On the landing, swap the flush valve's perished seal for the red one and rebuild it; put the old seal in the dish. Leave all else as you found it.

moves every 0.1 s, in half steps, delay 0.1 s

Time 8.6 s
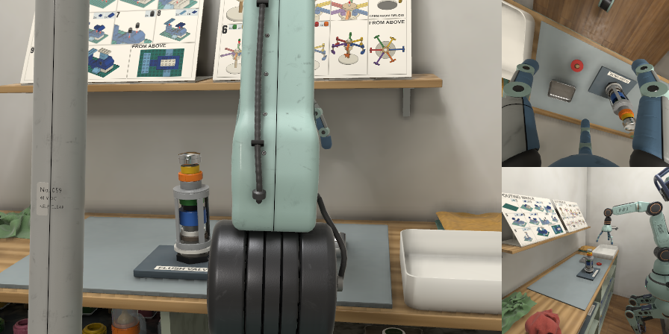C511 R510539521500600500404500529142t500418647i571541647m429541647e509467435

hold
B500501500
B501504500
B502508500
B503513500
B503516500
B504520500
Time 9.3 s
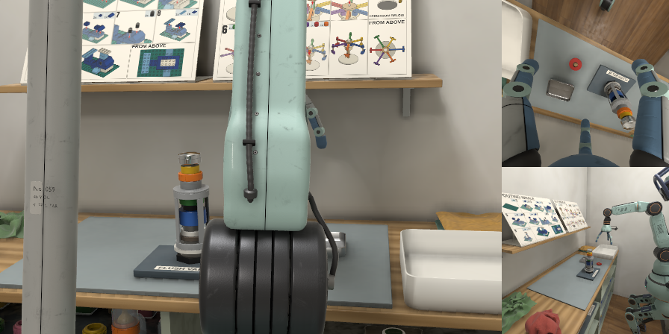C511 R508539523500600500404500529142t500418647i571541647m429541647e506467437

B504523500
B505526500
B506529500
B507532500
B507534500
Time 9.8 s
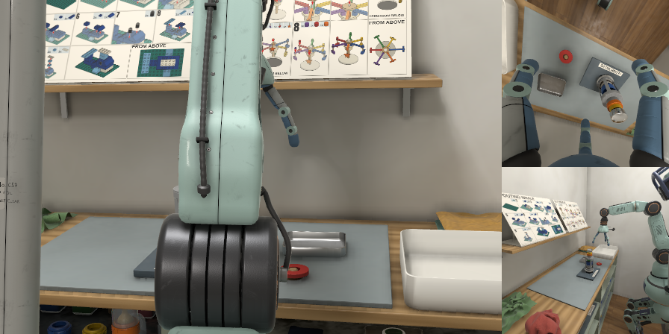C511 R494539530500600500404500529142t500418647i571541647m429541647e491467445

B507536500
B507536500
B508537500
B508537500
B507537500
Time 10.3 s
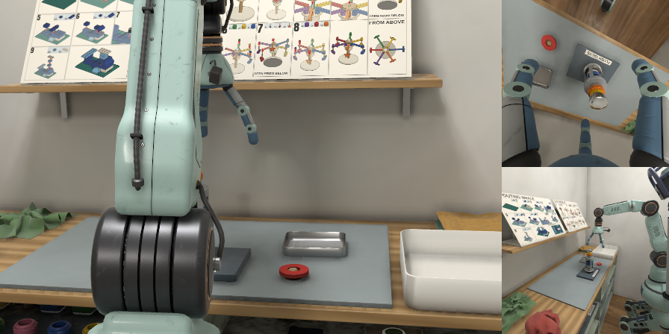C511 R478539539500600500404500529142t500418647i571541647m429541647e476467453

B507537499
B507536499
B507534500
B507532500
B506531500
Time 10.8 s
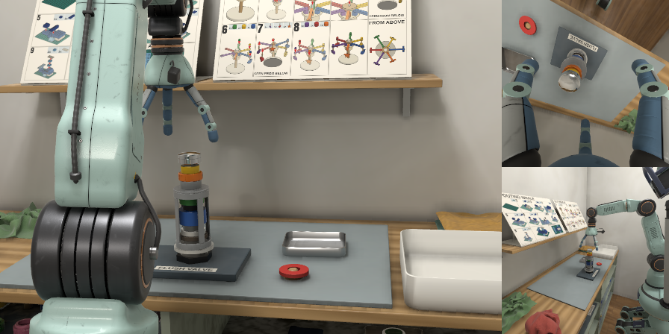C511 R460539549500600500404500529142t500418647i571541647m429541647e458467462

B506528500
B505525500
B504521500
B504518500
B503514500
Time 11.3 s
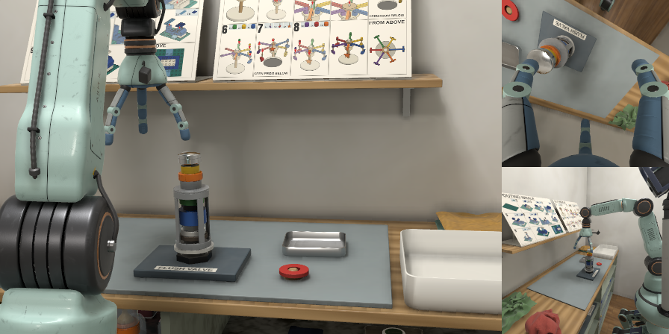C511 R447539556500600500404500529142t500418647i571541647m429541647e445467470

B502511500
B501507500
hold
hold
hold
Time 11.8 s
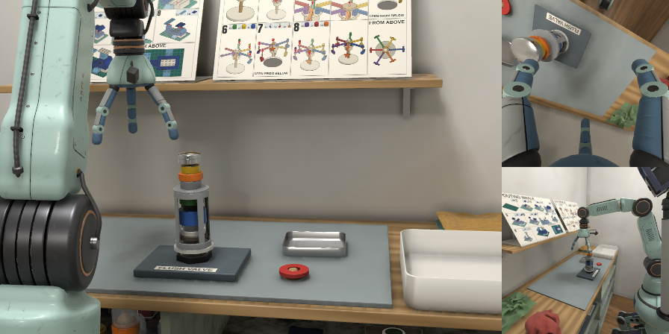C511 R442539559500600500404500529142t500418647i571541647m429541647e440467472

R517502496500508500500t500512500i490494500m510494500
R536504490500516500500
R563506484500526500500t500511499i491495499m509495499
R580508481500536500500t500507499i491495499m509495499
R584508479499538501500t500506500i490495500m510495500
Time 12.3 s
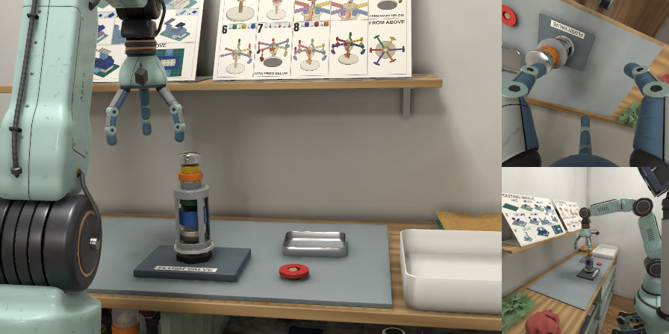C511 R450540557500600500408500540124t500430647i561535647m439535647e442467471

R580506481500536500500t500505500i490494500m510494500
R559504486499528499500t500506500i489494500m511494500
R539502490499518499500t500507500i490494500m510494500
R520500496501508499500t500508500i490494500m510494500
Rt500508500i490494500m510494500
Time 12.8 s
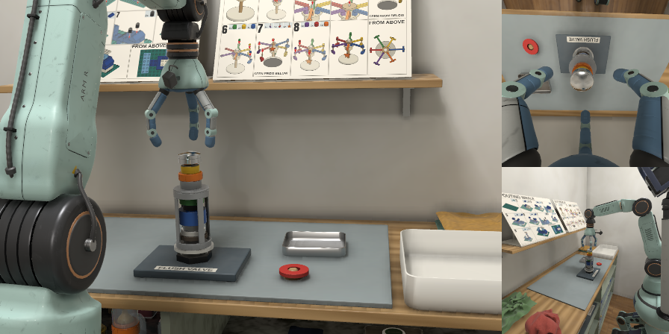C511 R468541552499600500424500565095t500440646i546527647m454527647e445467470

Rt500508500i490494500m510494500
Rt500509500i496497500m504497500
Rt500510500i496497500m504497500
Rt500512500i497498500m503498500
Rt500503500i494497499m506497499
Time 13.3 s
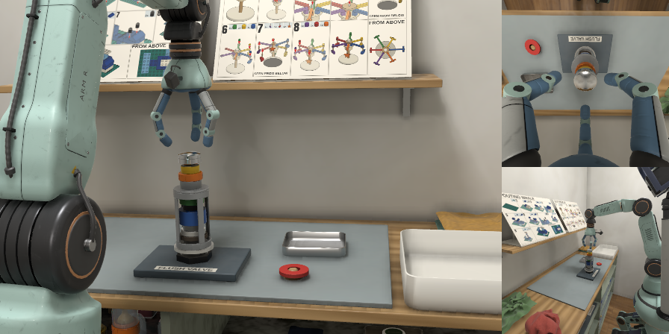C511 R469541552500600500424500565070t500453647i535520647m465520647e445467469

Rt500514497i478488493m522488493
R500504500t500504499i495497499m505497499
R500520497t500518496i484491494m516491494
R501536496t500497501i511506503m489506503
R500538497t500496502
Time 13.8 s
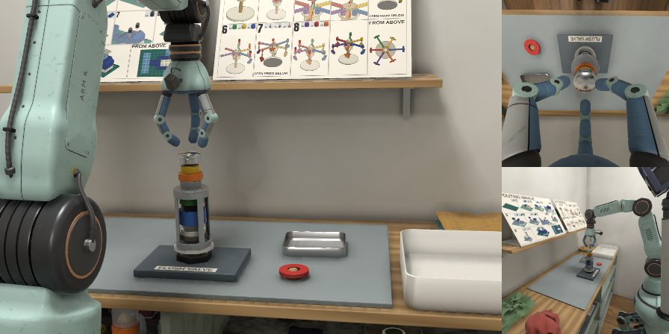C511 R469543552500600500424500565039t500467645i522512644m478512644e445467469

R499532499
R500518500
hold
hold
hold
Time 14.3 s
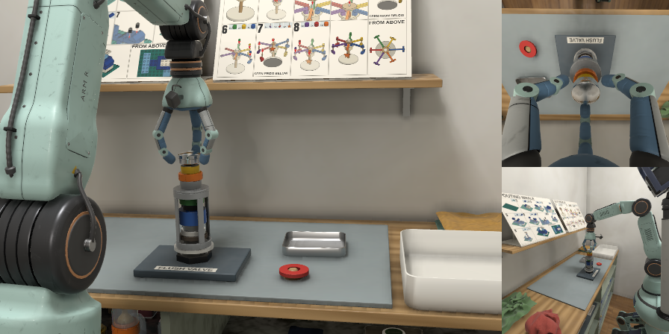C511 R469549551500600500424500565057t500463647i532518646m468518646e445467470

Rt500505500i496498500m504498500
hold
Rt500505500
Rt500505500i496498500m504498500
Rt500505500i496498500m504498500
Rt500505500
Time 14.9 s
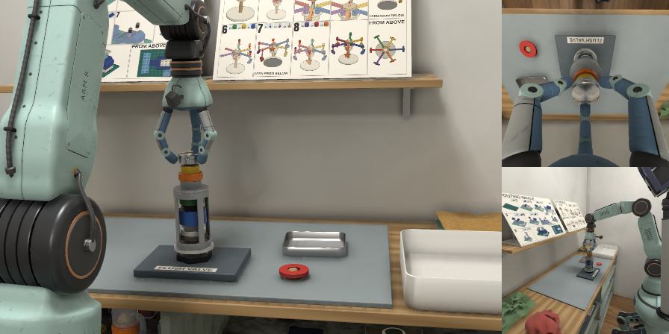C511 R469549551500600500424500565045t500470647i527516646m473516646e445467470

Rt500505500i496498500m504498500
Rt500501499i499500500m501500500
Rt500513495i485491494m515491494
Rt500524488i472483483m528483483
Rt500532482i463478474m537479474
Rt500531483i464480475m536480475
R499494499
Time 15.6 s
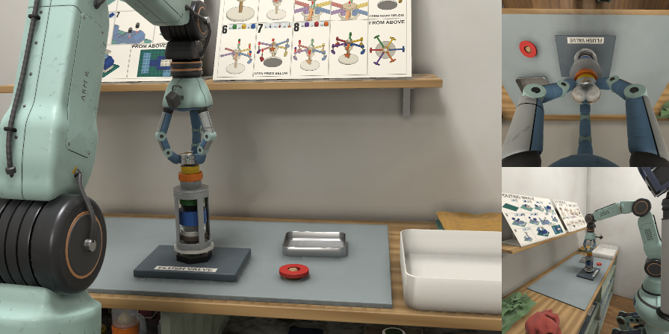C511 R469550551500600500424500565037t500475646i524514646m477513645e445467470

R497488500t500529484
R497482500
R499478499
R500488500
R501494501
hold
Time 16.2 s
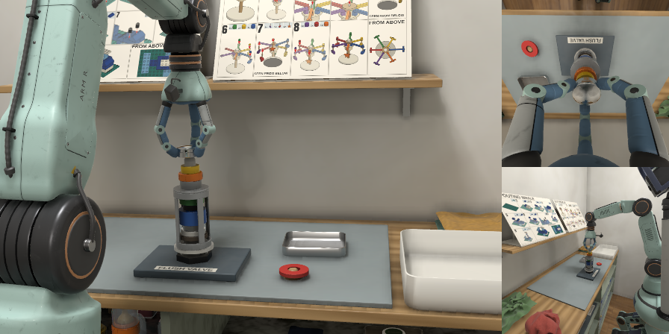C511 R469546551500600501424500565036t500476645i524514646m477513645e445467470

hold
hold
R495484506499506501500i464478475m536482476
R488472513499512501500
R477480525499522499500
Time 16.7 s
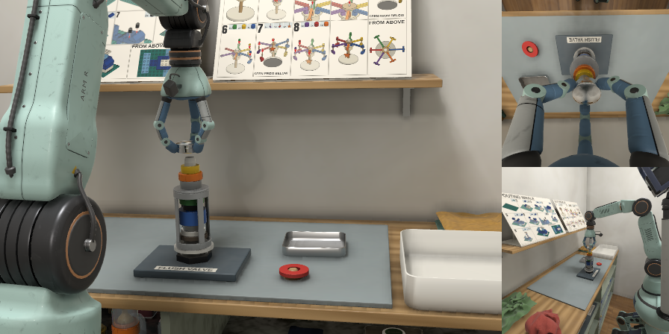C511 R468544552499600500426499568036t500476645i524514646m477513645e445467470

R465494536499532499500
R461502540500536500500
R464508540500536500500
R466512537500536500500
R468520536501538501500
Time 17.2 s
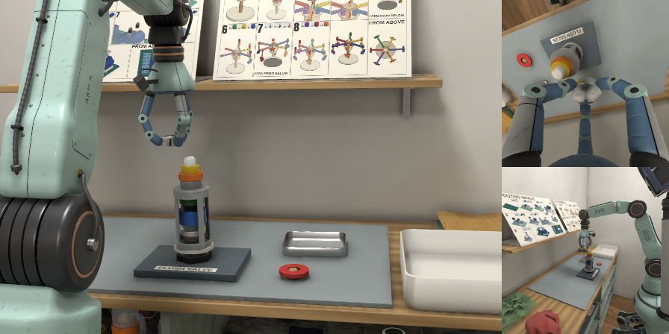C511 R458544563500600499454501589036t500476645i524514646m477513645e444471479

R472526531501536501500
R474530528500536500500t500528485i464478474m536483476
R474536525500536500500
R479544524500538500500
R481548521500538500500
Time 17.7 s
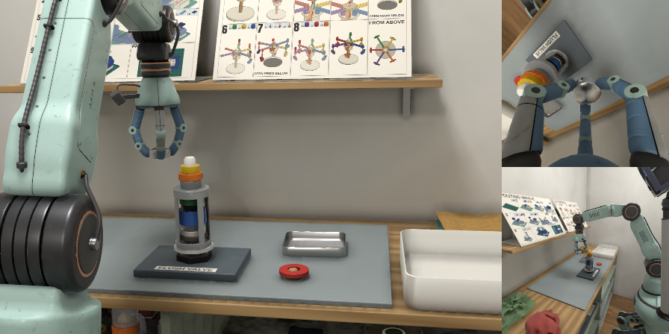C511 R451551570500600499484501599036t500476645i524514646m477513645e443474485

R483550519503536500500
R481552518501536501500
R481550518500538500500
R483550519500538500500
R483552519500536500500
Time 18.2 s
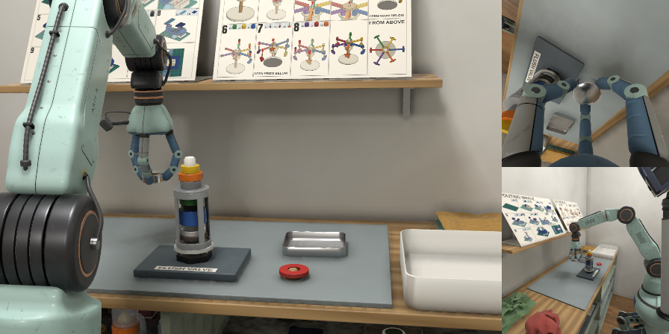C511 R446565576500600500519500598036t500476645i524514646m477513645e442478492

R484552518500536500500
R484550518500536500500
R483550519501536499500
R483552519501538499500
R483552519501538501500
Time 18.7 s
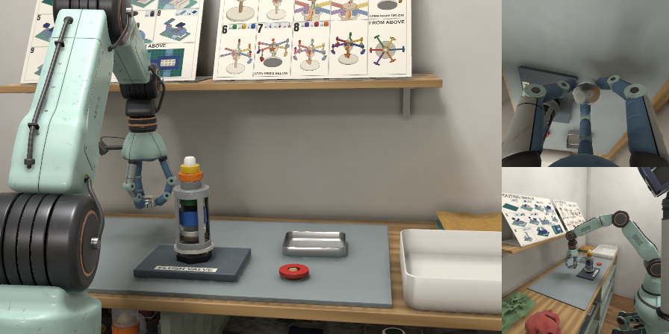C511 R441580581500600499552500586036t500476645i524514646m477513645e441484500

R483552519501536501500
R484558518500534500500
R485562516500532500500
R491554510500520500500i463479474m536484476
R496546504500508500500
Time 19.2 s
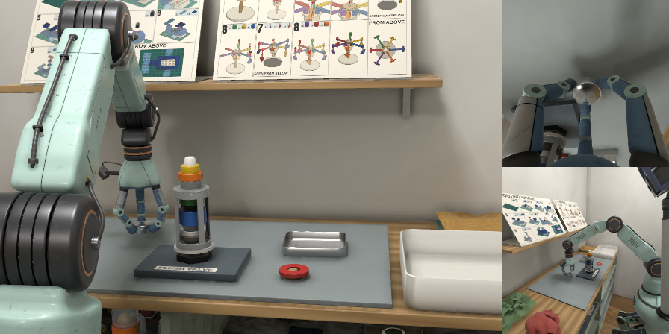C511 R437595586500600499576501565036t500476645i524514646m477513645e439492508

R500534500
R500524500
R500512500503500500500
hold
R500500497500500500500
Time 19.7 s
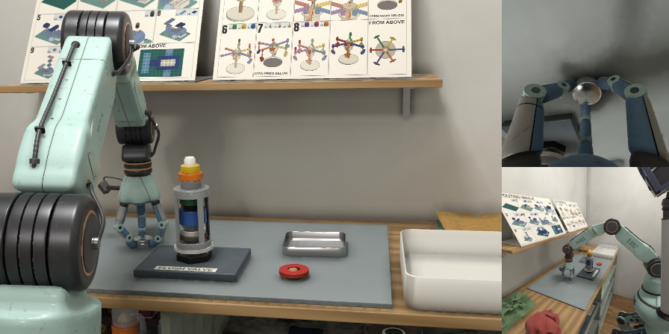C511 R437602586500600500578500563036t500476645i524514646m477514645e439496511

hold
R500500500t500521490i470483483m529486484
Rt500507497i489494496m511495496
R500498500t500499500i501500500m499500500
Rt500497500i502501500m498502500
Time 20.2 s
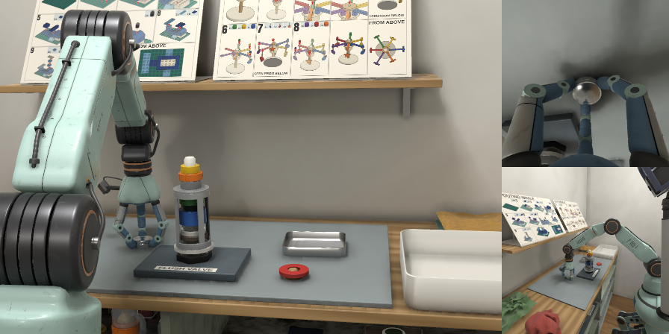C511 R437602586500600500578500563038t500475645i525514646m477514646e439496511

Rt500496500i503502500m496502500
Rt500489500i507505500m492505500
R500496500t500490501i507505500m492505501
R500484500i504503500m495503501
R500468500500502500500i501500500
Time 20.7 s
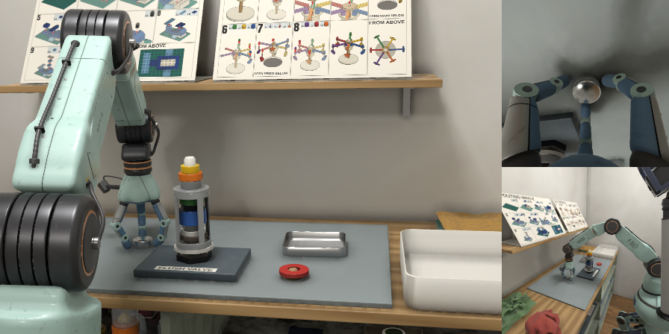C511 R437601586500600500578500563058t500464646i533519646m469519646e439496511

R504444496500514500500
R511424488500530500500
R519416479500554500500
R526416472500572500500
R528416469497580500500
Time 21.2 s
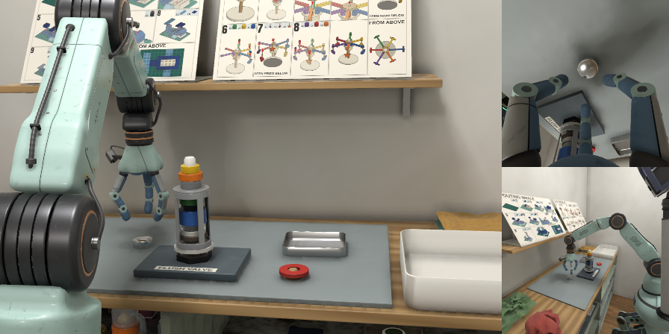C511 R440583582500600501593500536060t500462647i533519646m468519647e440488504

R530418470497580500500
R530416470499584499500
R528420469499582499500
R528418469499582499500
R528422469500580500500
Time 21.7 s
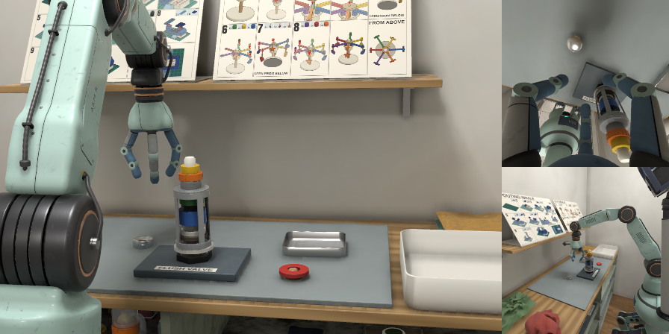C511 R448560574500600500592500460059t500462647i533519646m468519647e442477491

R532428464500582500500
R539440460497582500500
R546458452497582500500
R551474447499582499500
R551488444499576499500
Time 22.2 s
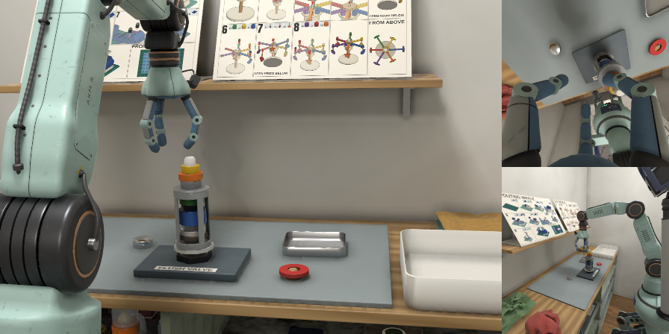C511 R459544562500600500536500407060t500462647i533519646m468519647e444471479

R546498450500564500500
R535502461500546500500
R523502475499530499500
R511502488499514499500
hold
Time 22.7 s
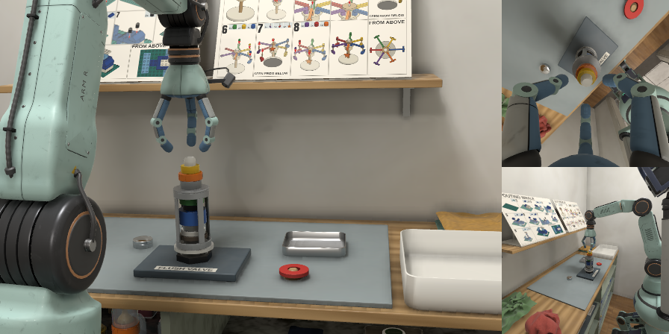C511 R468544552500600500490500400060t500462647i533519646m468519647e445467470

hold
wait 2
R499518501
R499538501
R500550500
R500554500
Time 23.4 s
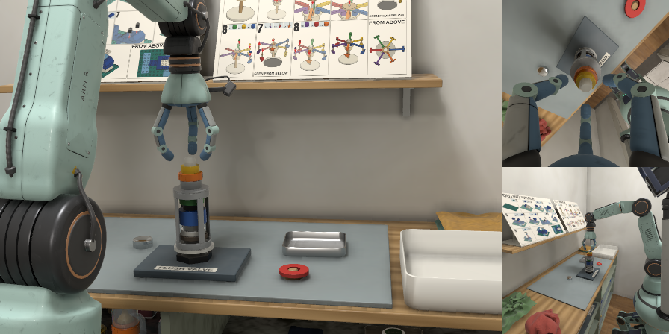C511 R468549552500600500490500400060t500462647i533519646m468519647e445467470

R500544500500502500500
R500528500
R500514500500500500500
hold
hold
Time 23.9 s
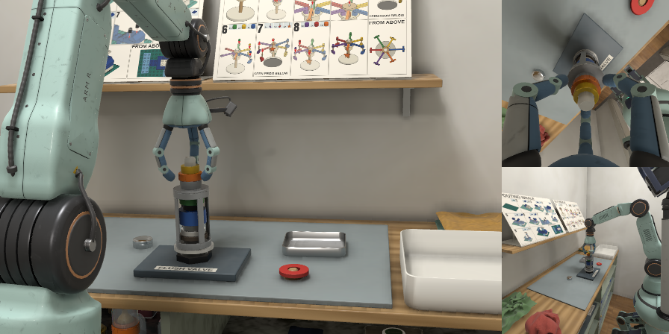C511 R468558552500600500490500401060t500462647i533519646m468519647e445468473

hold
Rt500505500i496498500m504497500
hold
Rt500505500i496498500m504497500
Rt500505500i496498500m504497500
Rt500505500i496498500m504498500
Rt500505500i496498500m504498500
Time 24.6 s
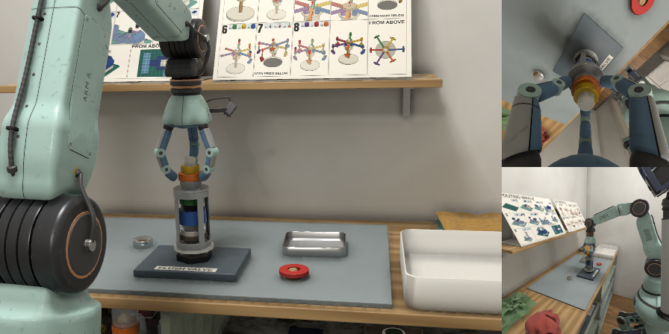C511 R468558552500600500490500401047t500469646i528516646m473516647e445468473

Rt500505500i496498500m504498500
Rt500499500i501500500m504497500
Rt500506497i492495497m508495497
Rt500520492i476486489m523487488
Rt500531484i463479476m535480475
Rt500533481i461478472m538478471
R500498500500496500500t500532482m537478472
R501498499500492500500
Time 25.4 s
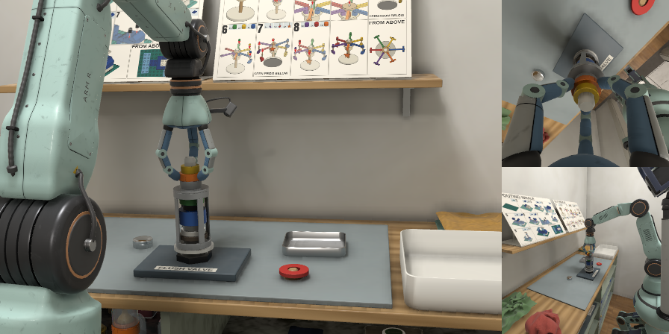C511 R468558552500600500490500401038t500474646i525514646m478514646e445468473

R501498499500482500500
R500498500500466500500
R500498500500446500500
R499498499501426501500i466474474m540482472
R497498500501408501500i469473475
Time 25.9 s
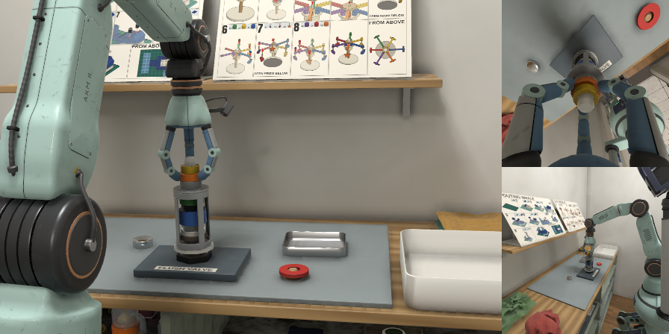C511 R469558552500600500516500401038t500474645i520518645m474510646e446468473

R496498499500396500500i469472475m542484472
R499498499500390500500
R500498500500390500500
R500498500500390500500
R500498500501392501500
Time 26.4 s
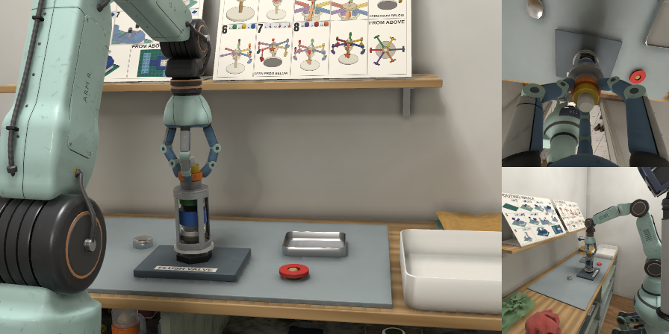C511 R469558552500600500590500456038t500474646i523515646m476513646e446468473

R500498500501392501500
R499498501500392500500
R499498501500392500500
R499498501501390501500
R499498501501394501500
